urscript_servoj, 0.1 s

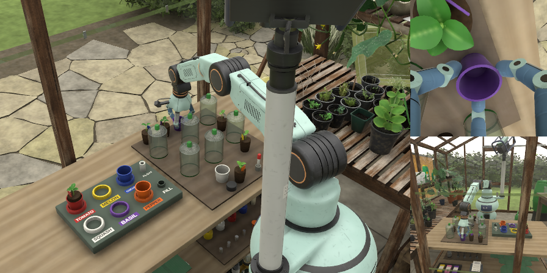R joints 12 73 44 -2 48 42, 715 -168 49, 19 -8 -98, 59 -79 18, 44, tips 0 -30 146, 27 15 146, -25 14 147. Torso joints 320. Base. Camera -423 753 1076, 58 -55 -60, -68 -73 1
servoj([0.2147, 1.2683, 0.7641, -0.0297, 0.8370, 0.7267])
rq_move(176)
set_thumb([0.000, -0.030, 0.146])
set_index([0.027, 0.015, 0.146])
set_middle([-0.025, 0.014, 0.147])
set_torso([0.320])
set_base([0.000, 0.000, 0.0000])

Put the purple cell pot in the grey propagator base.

servoj([0.2149, 1.2459, 0.7807, -0.0294, 0.8425, 0.7261])
rq_move(202)
set_thumb([0.000, -0.022, 0.144])
set_index([0.016, 0.010, 0.143])
set_middle([-0.014, 0.008, 0.143])
